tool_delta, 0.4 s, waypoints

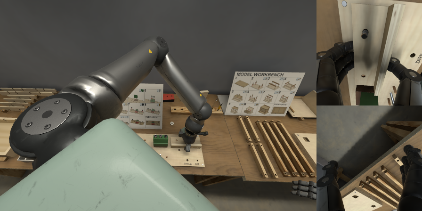R 630 612 -16, 0 100 0, -75 0 66, 126, tips 0 -75 145, 23 74 147, 0 74 147, -23 74 147. L 156 697 259, 0 100 1, -3 1 -100, 54, tips 0 37 145, 23 -35 147, 0 -35 147, -23 -35 147. Base. Head 42 53. Camera 733, 0 80 61, 100 0 0

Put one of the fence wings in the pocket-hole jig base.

R500500500t500500500i500500500m500500500r500500500 L500500500500500500514t500509500i500492500m500491500r500492500 B500500500 E500500
